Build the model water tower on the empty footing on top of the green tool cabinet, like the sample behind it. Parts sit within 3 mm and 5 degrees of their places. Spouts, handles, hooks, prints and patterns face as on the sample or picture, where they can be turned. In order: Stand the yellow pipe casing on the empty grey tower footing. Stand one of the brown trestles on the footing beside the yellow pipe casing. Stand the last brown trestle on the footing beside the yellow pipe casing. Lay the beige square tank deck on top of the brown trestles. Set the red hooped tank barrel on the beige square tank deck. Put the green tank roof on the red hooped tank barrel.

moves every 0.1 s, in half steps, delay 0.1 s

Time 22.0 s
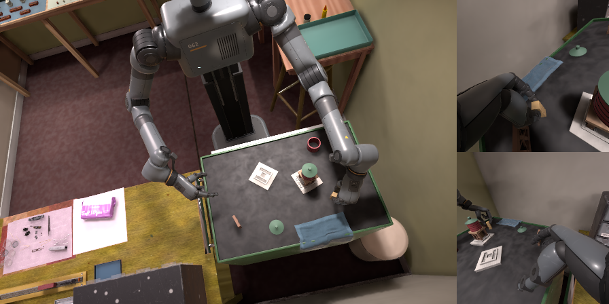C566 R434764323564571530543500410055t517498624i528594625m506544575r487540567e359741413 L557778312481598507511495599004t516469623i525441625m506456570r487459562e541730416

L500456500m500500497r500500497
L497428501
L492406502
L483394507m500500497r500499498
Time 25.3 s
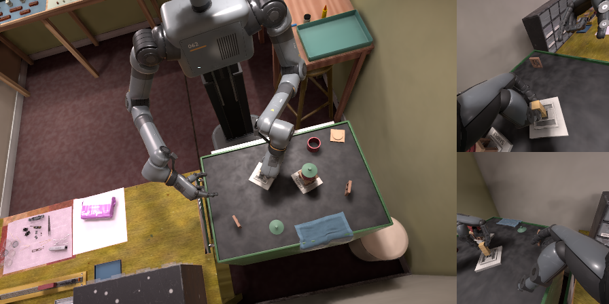C566 R434764323564571530543500410055t517498624i528594625m506544575r487540567e359741413 L490771338482598509525496597005t517469623i525441625m506455563r486457556e526748440

L501506503
L502506501499502502500
L500506500
L500506500t500493498
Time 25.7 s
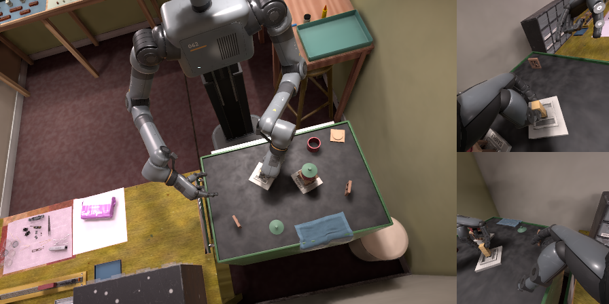C566 R434764323564571530543500410055t517498624i528594625m506544575r487540567e359741413 L490772338480598508527498596005t517469623i525441625m506455563r486457556e527748441

L500506500
L500508500
L500508500
L500506500
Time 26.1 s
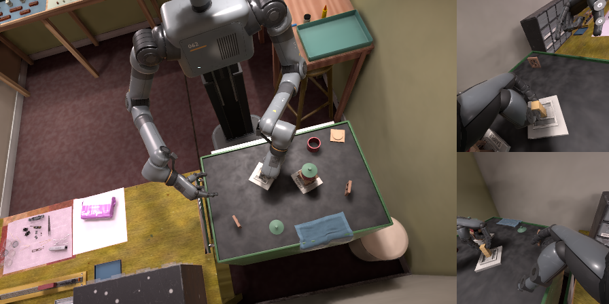C566 R434764323564571530543500410055t517498624i528594625m506544575r487540567e359741413 L490774338480598508527498596005t516469623i525441625m506455563r486457556e527748442

Lt502493499i499508497
hold
hold
L500504500
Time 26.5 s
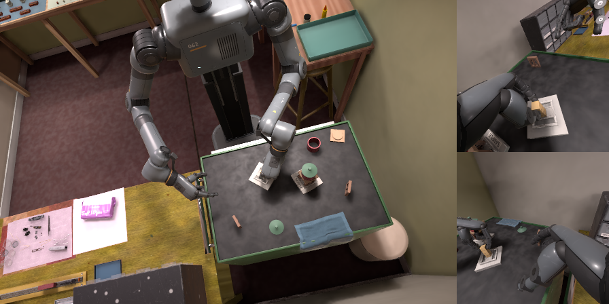C566 R434764323564571530543500410055t517498624i528594625m506544575r487540567e359741413 L490774338480598508527498596005t516469623i525441625m506455563r486457556e527748442

L500506500
hold
hold
Lt501496499i500504499
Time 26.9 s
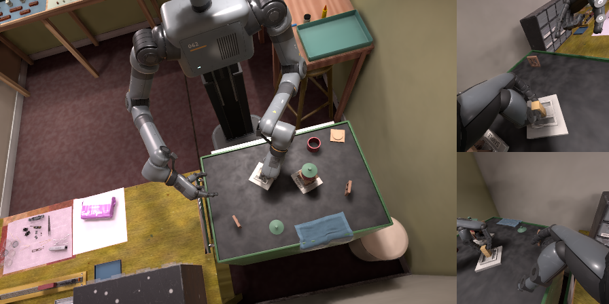C566 R434764323564571530543500410055t517498624i528594625m506544575r487540567e359741413 L490775338480598508527498596005t516470624i525441624m506455563r486457556e527748442

Lt499500500i500501500
Lt500501500i500499500
Lt500502500i500498500
Lt500502500i500498500
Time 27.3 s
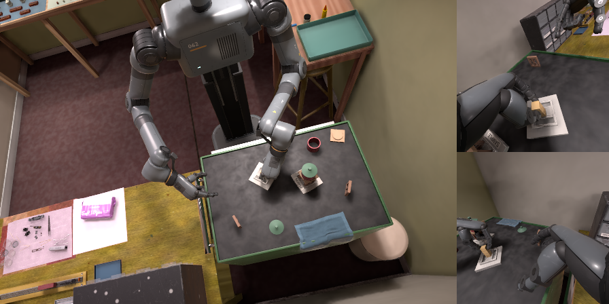C566 R434764323564571530543500410055t517498624i528594625m506544575r487540567e359741413 L490775338480598508527498596007t516471624i525440625m506455563r486457556e527748442

Lt500503500i500497500
Lt501508500i501491500m500501504r500501504
Lt501512500i502486500m500502507r500503506
Lm500501509r500503507
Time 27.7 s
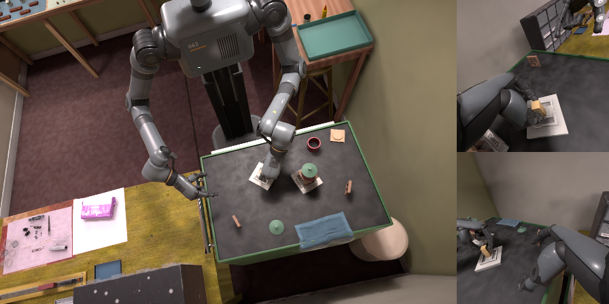C566 R434764323564571530543500410055t517498624i528594625m506544575r487540567e359741413 L490775338480598508527498596014t516476624i525434625m506456565r487458558e527748442

Lt500506500m500500507r500501506
Li500497500m500499505r500500505
hold
L500496500t500501500i500499500m500500502
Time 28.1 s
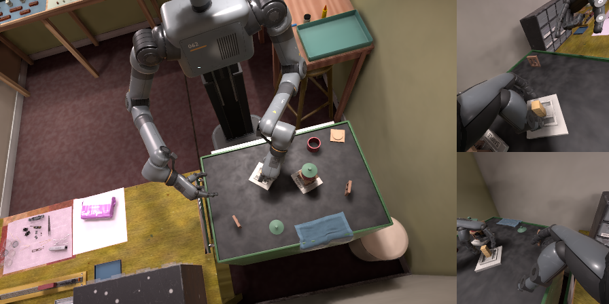C566 R434764323564571530543500410055t517498624i528594625m506544575r487540567e359741413 L490775338480598508527498596027t517484624i526424625m506456573r487460565e527748442

L502480501t500506500i501493500
L505460498t500512500i501488500
L518438496t500515500i501485500
L534422491501498503500i501489500
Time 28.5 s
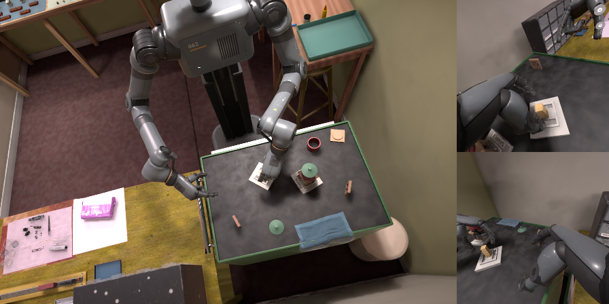C566 R434764323564571530543500410055t517498624i528594625m506544575r487540567e359741413 L491769338480598508527498596039t517491624i527416625m506456575r487460566e527748441

L558424486503496504500
L576434482503496506500
L588446480503496506500e526480473
L596458479503494506500
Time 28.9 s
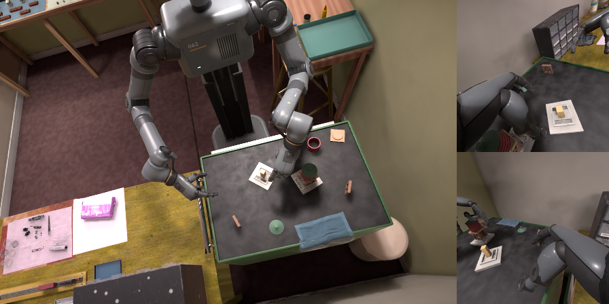C566 R434764323564571530543500410055t517498624i528594625m506544575r487540567e359741413 L503754335477597508525498597052t517500624i528407625m506456575r487460566e533744436

L598468478503494506500
L599474477502494508500
L602482476502494508500
L601488478504494509500
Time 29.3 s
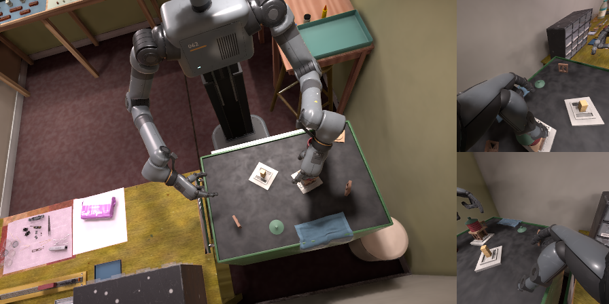C566 R434764323564571530543500410055t517498624i528594625m506544575r487540567e359741413 L524747330471595509521497598052t517500624i528407625m506456575r487460566e539739430

L604494477505494507500
L604498477503494506500
L601506478502494508500
L603514479502492508500
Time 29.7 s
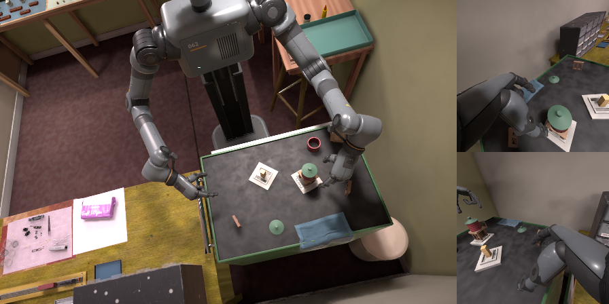C566 R434764323564571530543500410055t517498624i528594625m506544575r487540567e359741413 L546746325464593511517495598052t517500624i528407625m506456575r487460566e545732425

L600524479503492506500
L593536480502494505500
L582556483502494505500
L564572487503496504500
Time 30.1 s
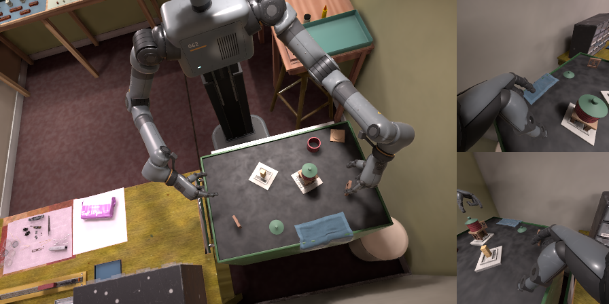C566 R435764323564571530543500410055t517498624i528594625m506544575r487540567e359741413 L567752320458590511513494599052t517500624i528407625m506456575r487460566e550723417

L538574493502498501500
L513566498500498500500
L500552500
L497534501
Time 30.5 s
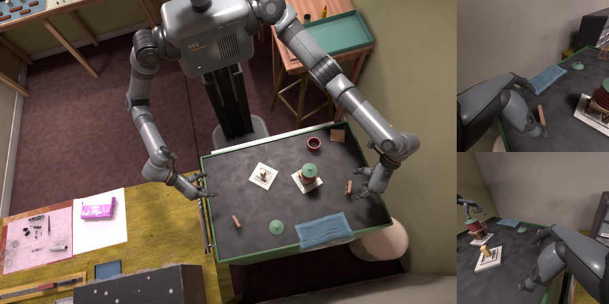C566 R435764323564571530543500410055t517498624i528594625m506544575r487540567e359741413 L574766319456589511511493599052t517500624i528407625m506456575r487460566e550717410

L497518501
hold
hold
hold
L497510501501502498500t500498500i500503500
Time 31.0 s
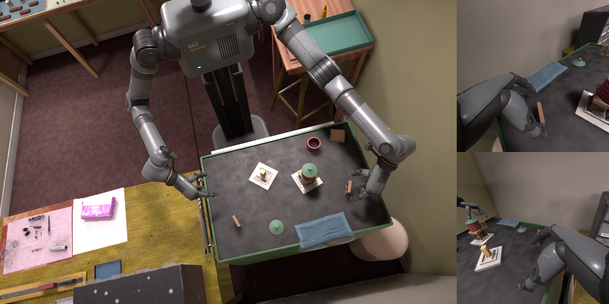C566 R435764323564571530543500410055t517498624i528594625m506544575r487540567e359741413 L573770319456589511511493599052t517500624i528407625m506456575r487460566e549717410

L495522502t500496500i499505500
L493528501500502500500t500496500
L494528499500502500500t500496500i499505500
L496524500500502500500t500496500i499505500
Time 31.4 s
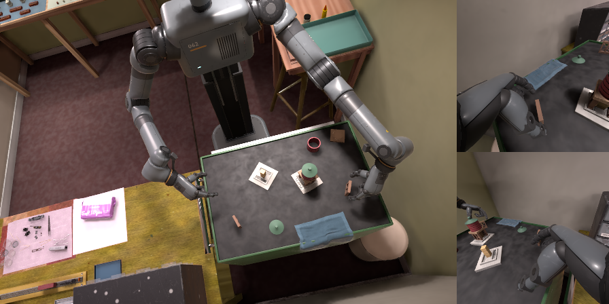C566 R434764323564571530543500410055t517498624i528594625m506544575r487540567e359741413 L572774319457589512512493599047t517497624i527412625m506456575r487460566e548717409

L497518501t500496500i499505500
L497510501t500496500i499505500
Lt500497500i499505500
Lt500497500i500505500
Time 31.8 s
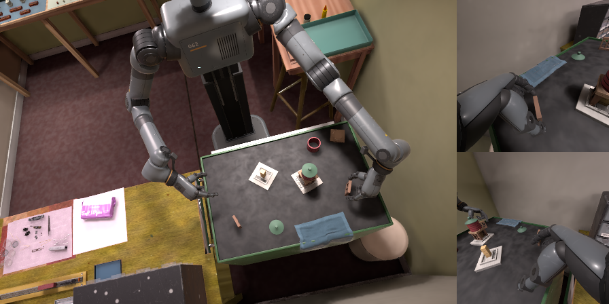C566 R434764323564571530543500410055t517498624i528594625m506544575r487540567e359741413 L572778319457589512513493599040t517493624i527417625m506456575r487460566e547715407

Li500505500
Lt500497500i500505500
Lt500497500i500505500
Lt500497500i500505500
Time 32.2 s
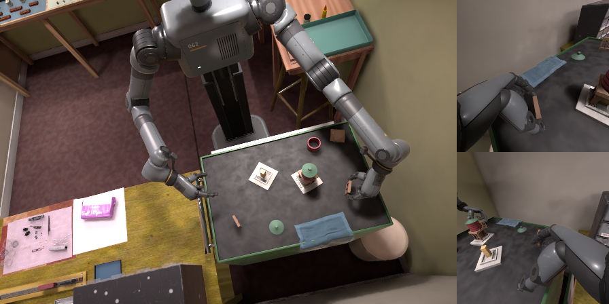C566 R434764323564571530543500410055t517498624i528594625m506544575r487540567e359741413 L572778319457589512513493599033t517490624i526424625m506456575r487460566e547715407

Lt500496500i500505500
Lt500499500i500501500
Lt500496500i499504499m500500499
Lt500492499i499508498m500500497r500500497
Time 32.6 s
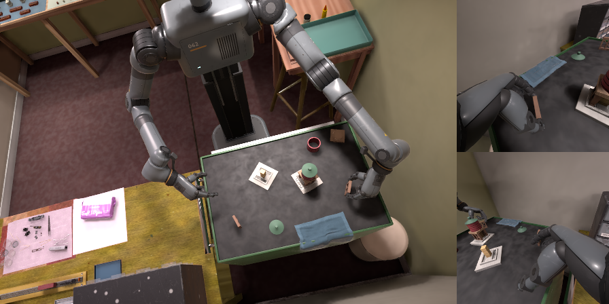C566 R434764323564571530543500410055t517498624i528594625m506544575r487540567e359741413 L572778319457589512513493599030t517488624i526426625m506456575r487460566e547715407

Lt501489499i499510498
Lm500500497r500500497
Lt502488499i499511498m500500497r500500497
L500496500m500500497r500500497
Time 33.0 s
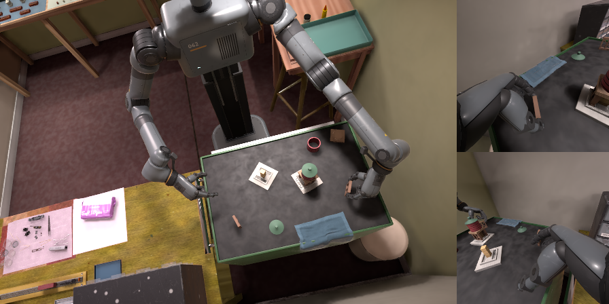C566 R434764323564571530543500410055t517498624i528594625m506544575r487540567e359741413 L572778319457589512513493599028t516487623i526428625m506456572r487460563e547715407

L500480500m500500497
L500458500m500500497r500500497
L497430501500498500500
L492408502500496500500m500500497r500499497
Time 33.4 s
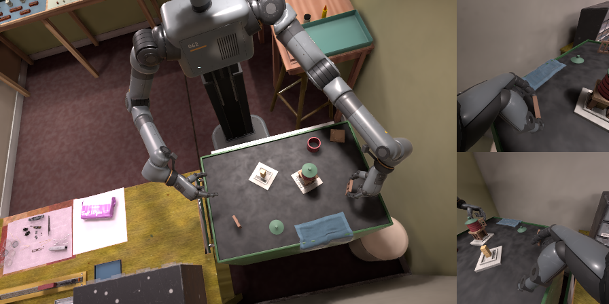C566 R435764323564571530543500410055t517498624i528594625m506544575r487540567e359741413 L571772318457589512513493599028t516487623i526428625m506456568r487460560e548717409

L482398504502492501500
L469398503502486501500
L452404504502480501500m500499498r500499499
L437412507501476503500
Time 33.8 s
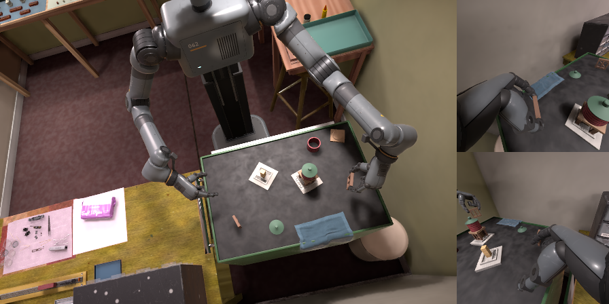C566 R435764323564571530543500410055t517498624i528594625m506544575r487540567e359741413 L567750319456590509505492600028t516487623i526428625m506456565r487459557e550722416

L425426507503470504500
L417438510504466502500
L413450509504464502500
L413462509504462502500
